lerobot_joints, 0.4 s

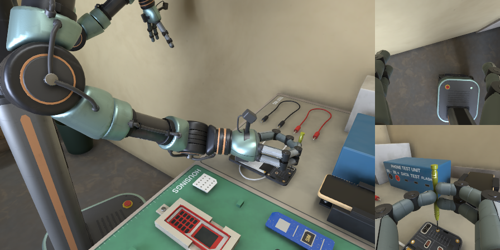R joints -32 19 91 80 50 41, 368 -507 79, 75 -66 -2, -66 -75 2, 0, tips 0 -10 130, 12 6 131, -12 6 131. L joints -4 2 129 1 -103 91, 439 242 161, 37 0 -93, 0 -100 0, 126, tips 0 75 145, 12 -74 147, -12 -74 147. Torso joints 794. Base. Camera -75 -741 398, 47 72 -51, 84 -55 0
{"right_j1.pos": -31.9, "right_j2.pos": 19.4, "right_j3.pos": 90.7, "right_j4.pos": 79.8, "right_j5.pos": 49.6, "right_j6.pos": 40.9, "right_grip.pos": 0, "right_thumb_x.pos": 0.0, "right_thumb_y.pos": -10.1, "right_thumb_z.pos": 130.1, "right_index_x.pos": 11.5, "right_index_y.pos": 6.1, "right_index_z.pos": 131.2, "right_middle_x.pos": -11.5, "right_middle_y.pos": 6.3, "right_middle_z.pos": 131.2, "left_j1.pos": -4.2, "left_j2.pos": 1.5, "left_j3.pos": 129.3, "left_j4.pos": 1.2, "left_j5.pos": -103.3, "left_j6.pos": 90.9, "left_grip.pos": 100, "left_thumb_x.pos": 0.0, "left_thumb_y.pos": 75.1, "left_thumb_z.pos": 145.4, "left_index_x.pos": 11.5, "left_index_y.pos": -74.1, "left_index_z.pos": 146.5, "left_middle_x.pos": -11.5, "left_middle_y.pos": -74.1, "left_middle_z.pos": 146.5, "t1.pos": 793.9, "forward.pos": 0.0, "left.pos": 0.0, "turn_left.pos": 0.0}

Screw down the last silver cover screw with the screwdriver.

{"right_j1.pos": -22.2, "right_j2.pos": 10.1, "right_j3.pos": 88.3, "right_j4.pos": 89.4, "right_j5.pos": 63.7, "right_j6.pos": 25.2, "right_grip.pos": 0, "right_thumb_x.pos": 0.0, "right_thumb_y.pos": 6.9, "right_thumb_z.pos": 118.2, "right_index_x.pos": 11.5, "right_index_y.pos": -11.0, "right_index_z.pos": 118.0, "right_middle_x.pos": -11.5, "right_middle_y.pos": -11.9, "right_middle_z.pos": 115.1, "left_j1.pos": -4.1, "left_j2.pos": 1.5, "left_j3.pos": 129.3, "left_j4.pos": 1.3, "left_j5.pos": -103.3, "left_j6.pos": 90.9, "left_grip.pos": 100, "left_thumb_x.pos": 0.0, "left_thumb_y.pos": 75.2, "left_thumb_z.pos": 145.4, "left_index_x.pos": 11.5, "left_index_y.pos": -74.1, "left_index_z.pos": 146.5, "left_middle_x.pos": -11.5, "left_middle_y.pos": -74.1, "left_middle_z.pos": 146.5, "t1.pos": 793.7, "forward.pos": 0.0, "left.pos": 0.1, "turn_left.pos": 0.0}
